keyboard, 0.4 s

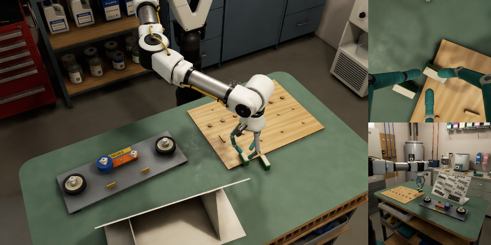R 203 991 781, 0 100 0, -29 0 96, 32, tips 0 -22 199, 19 11 200, -20 11 199. Base. Camera 1066, -2 73 68, 100 2 0

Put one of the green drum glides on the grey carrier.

> a1 f29
